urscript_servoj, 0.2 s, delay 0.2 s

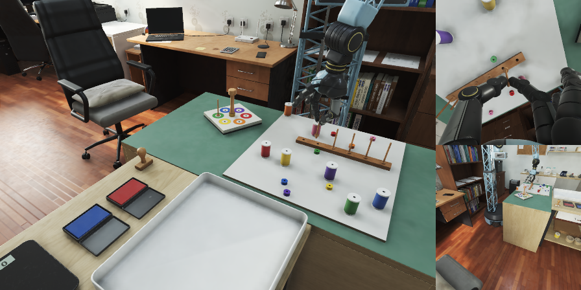R joints -15 61 -23 112 52 21 94, 612 -55 911, -7 -6 -100, -78 -62 9, 0, tips 0 -14 175, 30 109 169, 0 9 177, -30 111 168. Torso joints 758. Base. Camera 1555 -166 1390, -80 -23 -56, -26 96 -2
servoj([-0.2690, 1.0582, -0.4005, 1.9545, 0.8995, 0.3745, 1.6447])
rq_move(255)
set_thumb([0.000, -0.014, 0.175])
set_index([0.030, 0.109, 0.169])
set_middle([0.000, 0.009, 0.177])
set_ring([-0.030, 0.111, 0.168])
set_torso([0.758])
set_base([0.000, 0.000, 0.0000])

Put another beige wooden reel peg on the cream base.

servoj([-0.0991, 0.9800, -0.3986, 2.0046, 0.8024, 0.3556, 1.4099])
set_thumb([0.000, -0.002, 0.170])
set_index([0.030, 0.098, 0.175])
set_middle([0.000, -0.009, 0.169])
set_ring([-0.030, 0.100, 0.174])
set_base([0.000, 0.000, -0.0001])
